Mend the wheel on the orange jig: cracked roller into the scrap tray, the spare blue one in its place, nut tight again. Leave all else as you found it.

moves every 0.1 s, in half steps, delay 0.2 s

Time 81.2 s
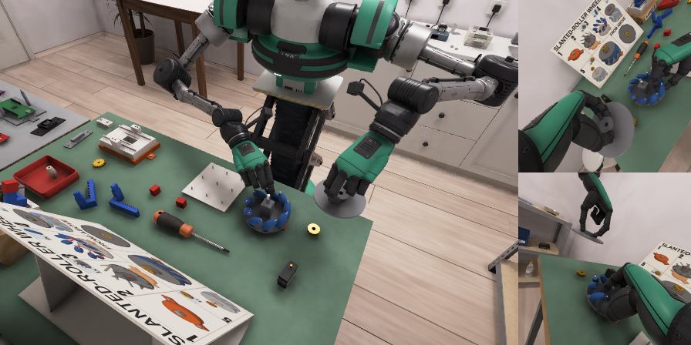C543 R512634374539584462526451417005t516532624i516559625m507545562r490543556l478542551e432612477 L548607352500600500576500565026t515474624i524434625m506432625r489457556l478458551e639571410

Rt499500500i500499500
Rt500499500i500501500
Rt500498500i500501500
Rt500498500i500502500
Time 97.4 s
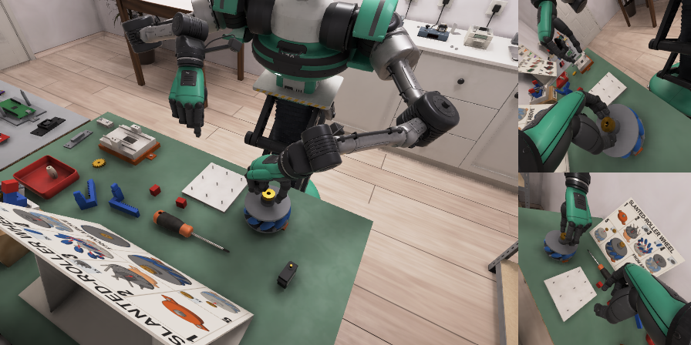C543 R467604398501600499501499400016t515525625i515568626m506544574r490541566l479539559e413581484 L511621361500600500584500445037t515480624i524427625m506428625r490460561l478460555e599586388

L500500500500460500500r500500502l500500502
L502500500500436500500r500500502
L502498502500408500500r500500502l500500502
L502498504500394502500
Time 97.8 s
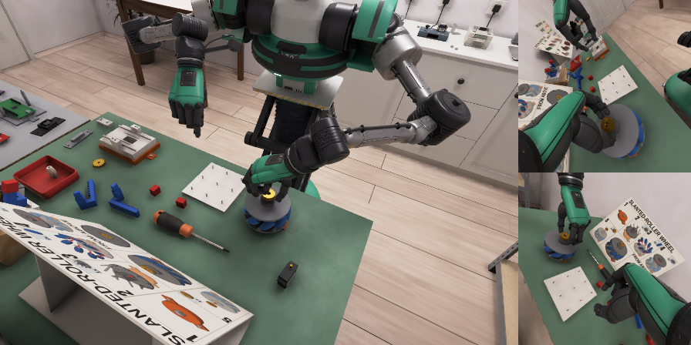C543 R467604398501600499501499400016t515525625i515568626m506544574r490541566l479539559e413581484 L511621361501600500597499476036t515479625i524428626m506428625r490460565l478460557e606585390

L500498504498392502500l501500502e532506517
L498500502500390502500l501501502
L496498500500388500500t500497500i500502500m500501500
L498498500500386500500t500494500i500506500m500504500
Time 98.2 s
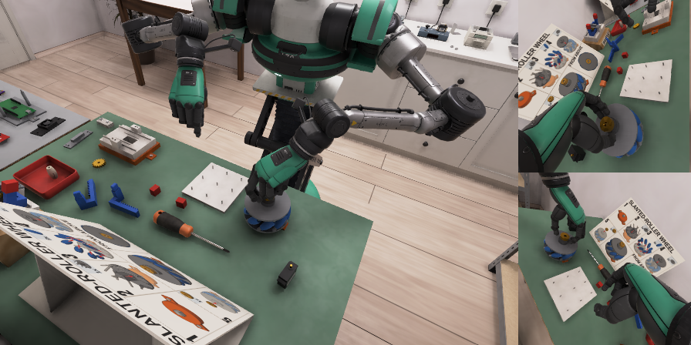C543 R467604398501600499501499400016t515525625i515568626m506544574r490541566l479539559e413581484 L512621361501600500587499549036t515479625i524428626m506428625r490460566l479461559e614586393

L498498500498386500500m500504500
L498500500498402500500t500495500i500506500m500504500
L498500500500422498500t500495500i500506500m500504500
L500500500500452496500t500500499i500506500m500499500
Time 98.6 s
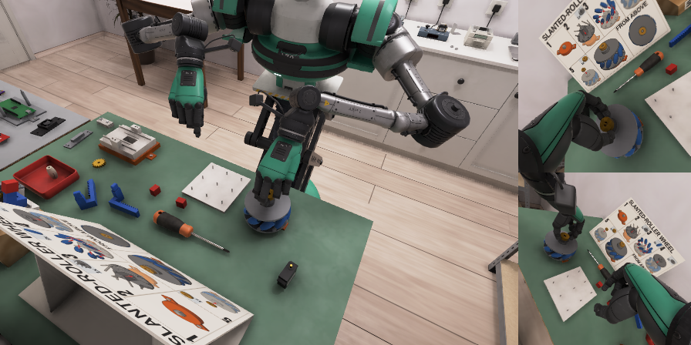C543 R467604398501600499501499400016t515525625i515568626m506544574r490541566l479539559e413581484 L511621361499600500529501596026t515474625i524434626m506432625r490460566l479461560e603590391

Lt501493498i499503499m500502499r500500499l500500499
Lt502486496i499505498m500506498r500500497l500500498
Lt502484496i499505498m500507498l501500497
Li499506498r500500497
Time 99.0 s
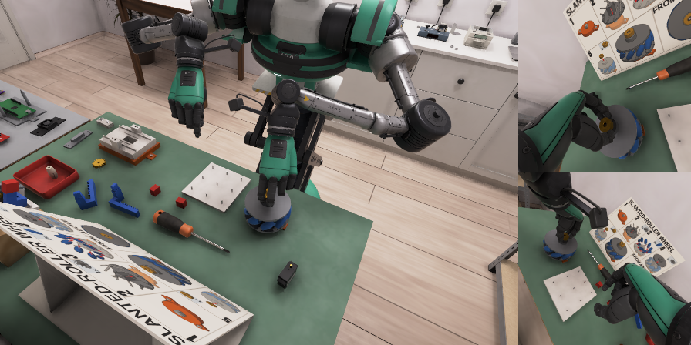C543 R467604398501600499501499400016t515525625i515568626m506544574r490541566l479539559e413581484 L511621361500600499508501600023t515472624i524436626m506432625r490460565l479461559e597592390

Lt501485496i499507498m500507498r500500497l501499497
L502500500500520500500t501486496r500500497
L502500498500544500500r500500497l500500498
L502500500500574500500t501485496r500500497l500500498
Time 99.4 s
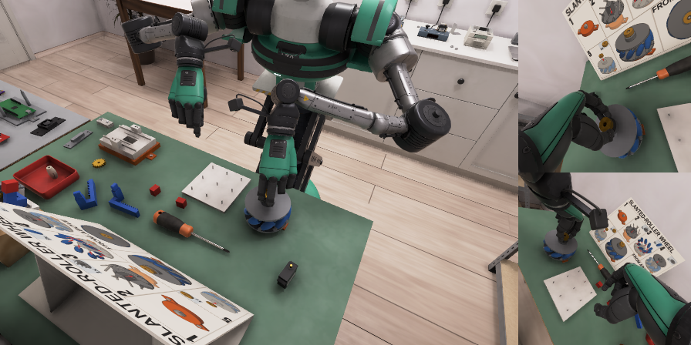C543 R467604398501600499501499400016t515525625i515568626m506544574r490541566l479539559e413581484 L511621361500600499513501599022t515471624i524437625m506433625r490460561l479460555e598592390

L502500500502598500500t501483495i498508497m500507497l500500498e574474516
L502500500502612500500t500481494i498509497m500508497r500499498l500499498
L502500498500614502500t500480494m499509497
L502500496500612502500m499508497r499499498l500499499
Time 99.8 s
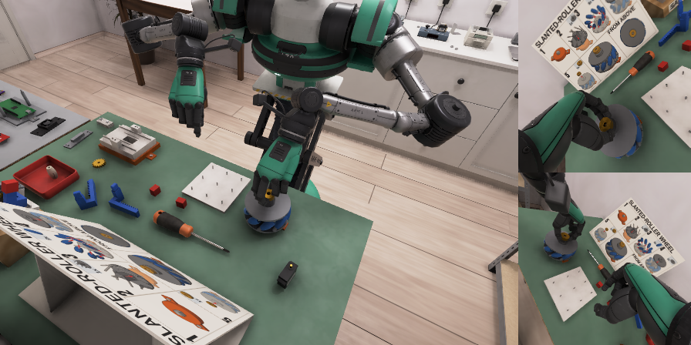C543 R467604398501600499501499400016t515525625i515568626m506544574r490541566l479539559e413581484 L511621361502600500569499573021t516471624i524437625m507433625r491460558l479460553e610587392

L502500496500610502500l500499499
L499500494500610502500
L499502494500612502500r500498499l500499499
L497502494500614502500
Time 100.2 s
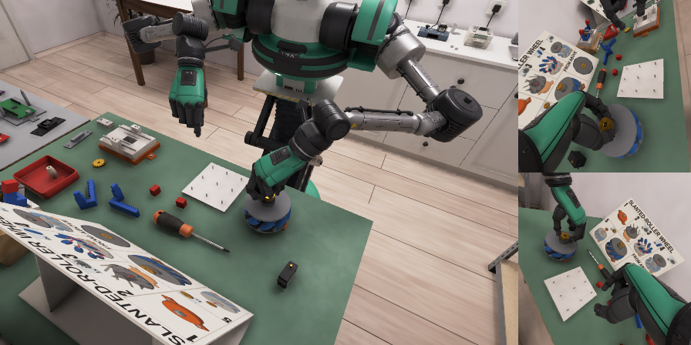C543 R467604398501600499501499400016t515525625i515568626m506544574r490541566l479539559e413581484 L512621361502600500600498503021t517472624i524437625m506434625r490459557l478459551e611586392

R498500498502500500500 L498502496500616500500
L496502496500616500500t498480494
L496502496502614498500t497482495m500507498
L496502498502600498500t499492498i499504499m500503499e400472485
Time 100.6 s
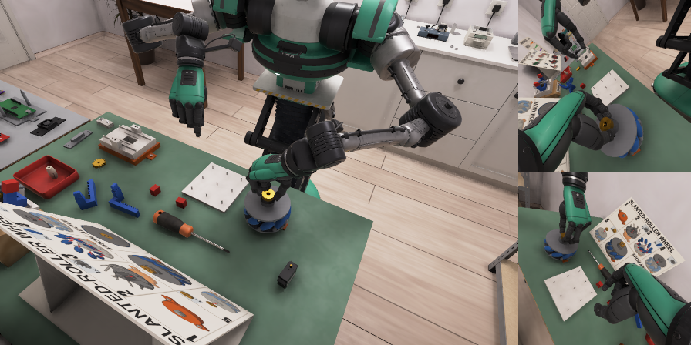C543 R467604398500600500501500400016t515525625i515568626m506544574r490541566l479539559e413581484 L512621361500600499572499430021t517471624i524437625m506434624r490457556l478458551e594586387

R500500500 L496502500500582498500t500501500i500499500m500500499
L498502500500546500500t500501500m500499500
L498502500500510500500t499502500i500499500m500498500
L498502500500486500500t499502500i500498500m500497500
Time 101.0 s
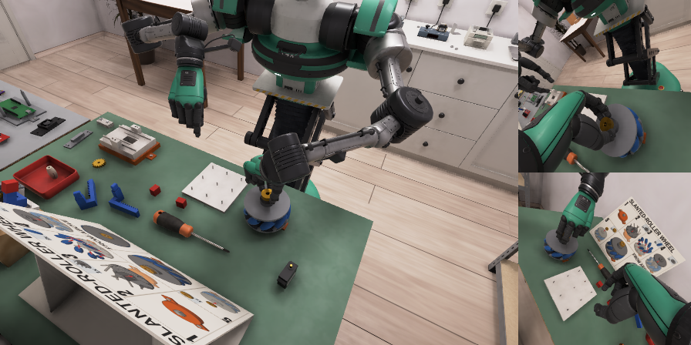C543 R467604398501600500501500400016t515525625i515568626m506544574r490541566l479539559e413581483 L512621361500600500524500403025t518473625i524435625m506433624r490457556l478458551e578582385

L498502500500480500500t499503500i500497500m500496500
L500500500500478500500t498505500i500493500m500496501r500502504l500502504
L500500500500480500500i499494500m500498501r500501504l500501503
L500498500500474500500t498502500i500497500r500502507l501502505
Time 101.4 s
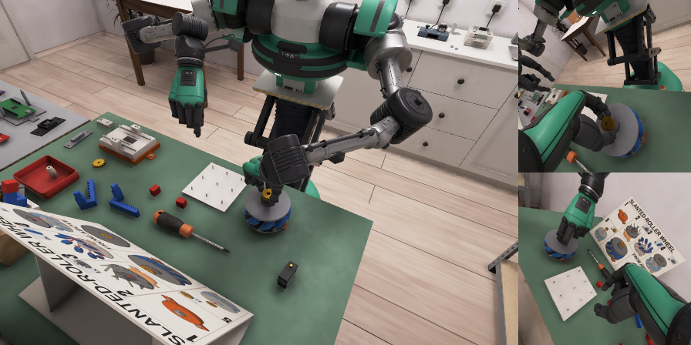C543 R467604398501600500501500400016t515525625i515568626m506544574r490541566l479539559e413581484 L511621361500600499537499407034t517478625i524429626m506428625r490459558l478459553e581583385

L500500502500468500500m501500500l500500503
L502500502500464500500i500501500r500501505l500500503
L502500500500462500500r500500502l500500502
L500498500500462502500r500500502e539504504
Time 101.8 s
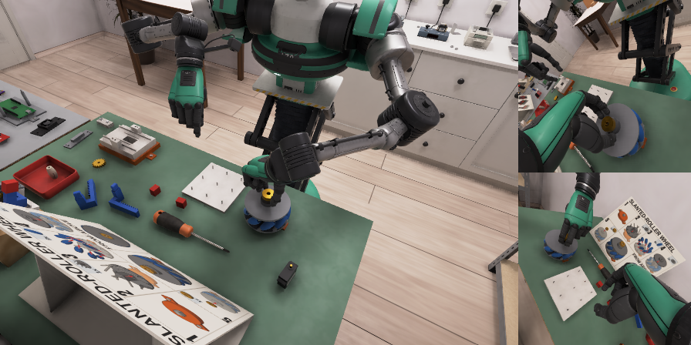C543 R467604398501600500501500400016t515525625i515568626m506544574r490541566l479539559e413581484 L511621361501600499554499416036t515479625i524427626m506428625r490460564l478460557e587585386

L500498500500462502500l500500501
L500500500500442502500
L500500500500412502500l501500501
L502500502500394502500l501501501
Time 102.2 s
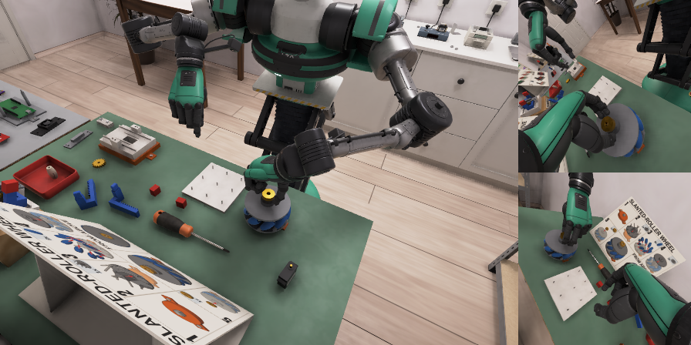C543 R467604398501600500501500400016t515525625i515568626m506544574r490541566l479539559e413581484 L511621360501600499583499444036t515479625i524428625m507428625r490460566l478460558e596586387

L502498502500388502500e583490525
L500498504500388502500
L500498504500390502500
L498498502500392502500
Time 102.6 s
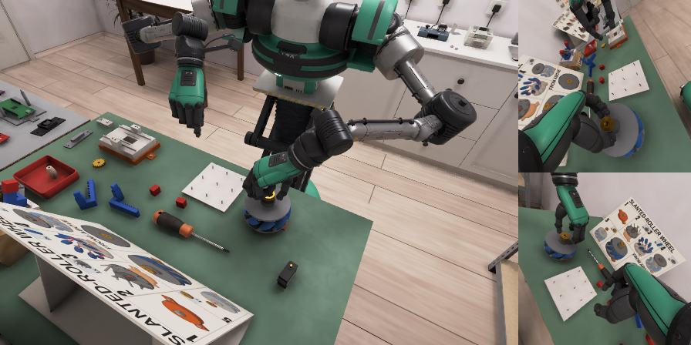C543 R467604398501600500501500400016t515525625i515568626m506544574r490541566l479539559e413581484 L512621361501600500600499509036t515479625i524428625m507428625r490460566l479461559e611585392

L498500502500390500500t500498500i500501500m500501500
L498500500498386500500t500494500i500505500m500505500
L498500500498386500500i500505500
L498498498498398498500t500494500i500506500m500505500
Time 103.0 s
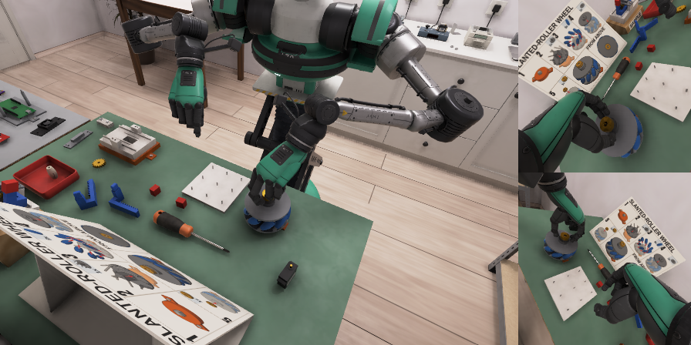C543 R467604398501600500501500400016t515525625i515568626m506544574r490541566l479539559e413581483 L512622361500600501564500577032t515477625i524430626m507429625r490460566l479461559e611587392

L498498500500418498500t500495500i500506500m500505500e430514484
L500498500498446498500t500500499i500506500m500501500
Lt501494498i500502499m499503498
L502500500500492498500t502486496i499504498m499507497r500500498l500500498
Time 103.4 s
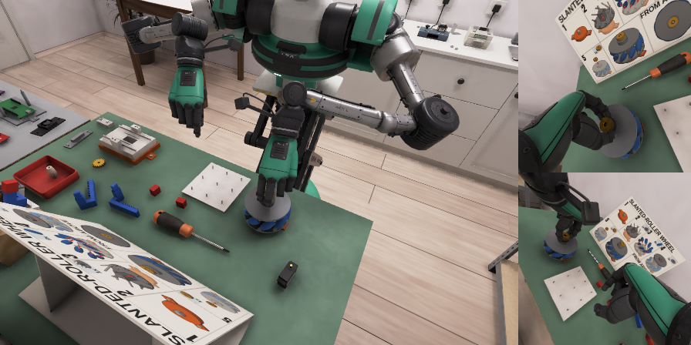C543 R467604398501600500501500400016t515525625i515568626m506544574r490541566l479539559e413581483 L511621361499600500511501599025t514474625i524436626m507433626r490460566l479461559e599590390

Lt503480495i498507498m499509497r500500497
Lt502485496i499506498m500507498r500500497l501500497
Lr500500497
Li499507498r500500497l501499498
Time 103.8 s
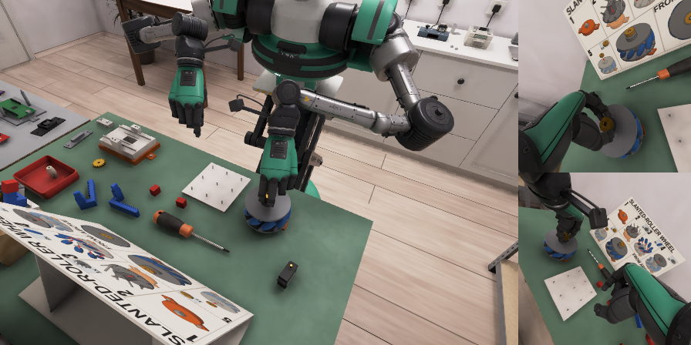C543 R467604398501600500501500400016t515525625i515568626m506544574r490541566l479539559e413581483 L511621361500600499507501600022t515472624i524436626m506433625r490460564l479461557e597590389

L500498500500506498500t501485496m500508497r500500497l500500498
L500498500500528498500t501484496r500500497l500500498
L500500500500554500500r500500497l500500498
L502500500500582500500t501483495i498508498l500499498
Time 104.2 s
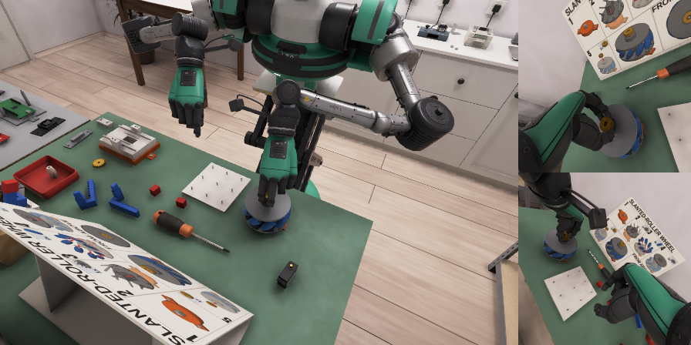C543 R467604398501600500501500400016t515525625i515568626m506544574r490541566l479539559e413581483 L511621361501600499515500599022t515472624i524436625m506433625r490460560l479461554e599590389

L502500500502602500500t501481494i498508497m500509497r500499498l500499498
L502500500500612500500t501480494i498509497
L502500498500614502500l500499499
L502500496500612502500r499499499
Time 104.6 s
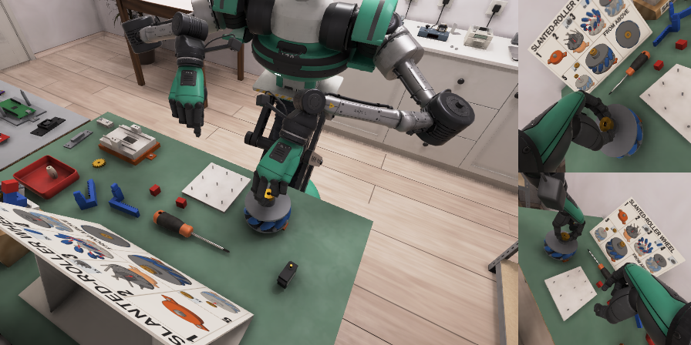C543 R467604398501600500501500400016t515525625i515568626m506544574r490541566l479539559e413581484 L512622361502600499579499561022t516472624i523436625m506434625r491460557l479459552e611587393

L500500496500610502500
L500500496500610502500
L500500496502612502500t499480494r500498499
L498502496502614500500e418498473
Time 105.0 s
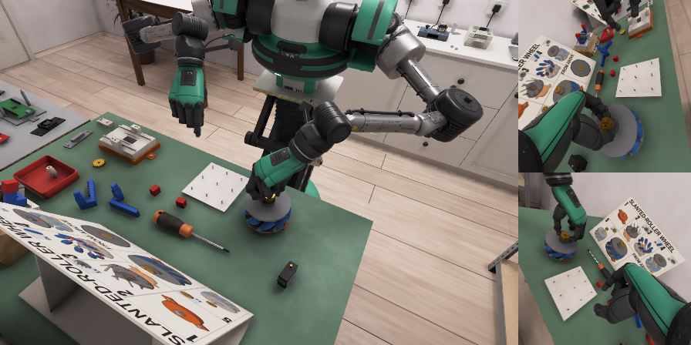C543 R467604398500600500501500400016t515525625i515568626m506544574r490541566l479539559e413581484 L512621361501600499600499497022t517472624i523436625m506434625r490459557l478459551e610586392

L498502496500616500500
L498502498500616500500
L498502498500612498500t498485496i499507498m500506498
L496502498500596498500t499495499i500502499m500502499
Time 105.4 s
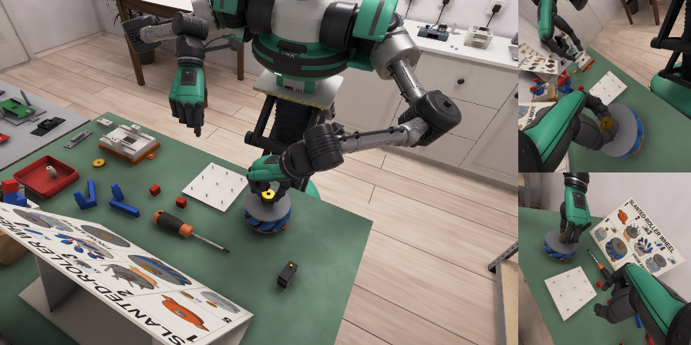C543 R467604398500600500501500400016t515525625i515568626m506544574r490541566l479539559e413581484 L512621361500600499567500426022t517472624i524436625m506434625r490457556l478459551e593585387

L496502500502570498500t500501500i500499500m500499500
L498502500502518498500t500502500m500499500
L500502500500470498500t499502500i499499500m500498500e528502499
L502500500500452500500t499502500i499498500m500498500
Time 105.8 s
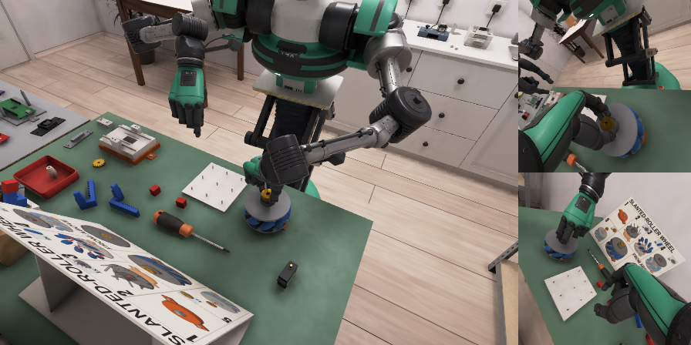C543 R467604398501600500501500400016t515525625i515568626m506544574r490541566l479539559e413581484 L511621361500600500527500404026t518474625i524433625m506433625r490457556l478459551e579582385

L502498502500456500500t499505500i500495500m500495500r500501501l500501501
L500498500500462500500t498504500i500495500m500496500r500501502l501502503
L498500500500462500500i500497500r500502506l501502505
L500500500500462502500i500499500r500501504
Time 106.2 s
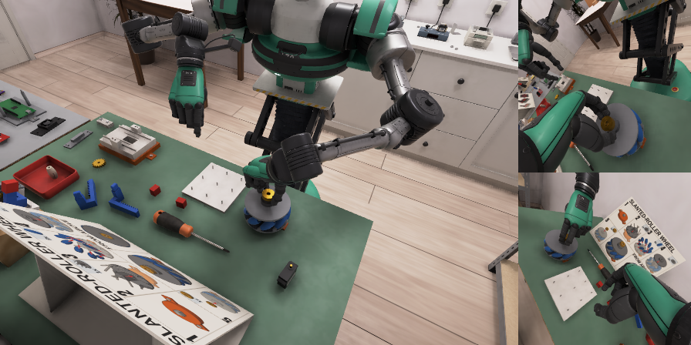C543 R467604398501600500501500400016t515525625i515568626m506544574r490541566l479539559e413581484 L512621361501600500556499417034t517478625i524429625m506429625r490458557l478460552e588584386

L500500502500462502500
L502500502500462500500t499500500r500500502l500500502
L500498500500464500500
L500498500500464502500r500500502l500500502
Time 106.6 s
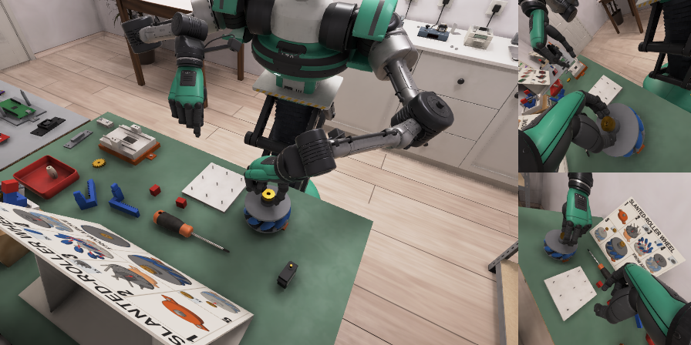C543 R467604398501600500501500400016t515525625i515568626m506544574r490541566l479539559e413581484 L512621361501600500576499435036t516479625i524428625m506428625r490459562l479461556e595585387

L500500500500462502500r500500502l500500502e537498508
L500500502500462500500r500500502
L500500502500458500500r500500502
L500500500500434500500
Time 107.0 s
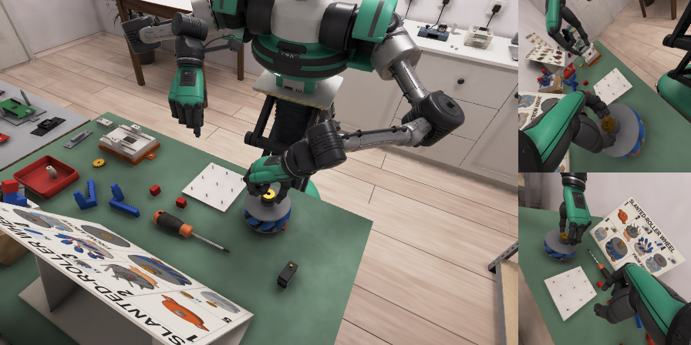C543 R467604398501600500501500400016t515525625i515568626m506544574r490541566l479539559e413581484 L512621361501600500590499457036t515479625i524428625m506428625r490459564l478461559e602585389

L502498500500406502500
L502498502500392502500
L500498504500392502500e530508517
L498498504500390500500
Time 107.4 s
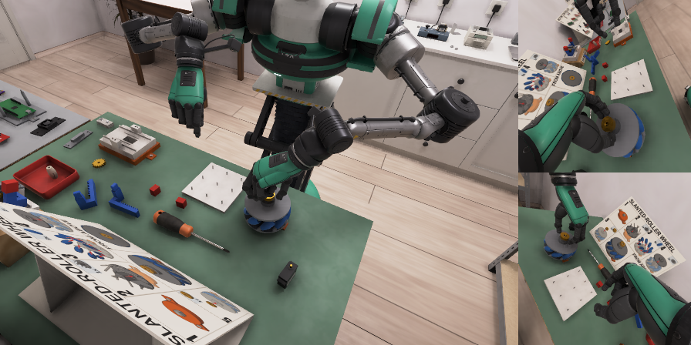C543 R467604398501600500501500400016t515525625i515568626m506544574r490541566l479539559e413581483 L512622360501600500599499515036t515479625i524428625m506428625r490459566l478461559e612585392

L498500502500388500500t500497500i500502500m500502500
L498500500498386500500t500494500i500505500m500505500
L498500500498388500500
L498498500498404498500t500495500i500505500m500505500
